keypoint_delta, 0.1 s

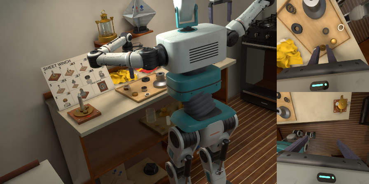R 473 431 1769, 0 100 0, 91 0 41, 128. L -134 680 1655, 0 100 1, 14 1 -99, 28. Base. Camera 1648, -6 44 90, 99 13 0

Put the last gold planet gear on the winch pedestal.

R500500500500500500500500500 L457488470495499526503499470 B500500500
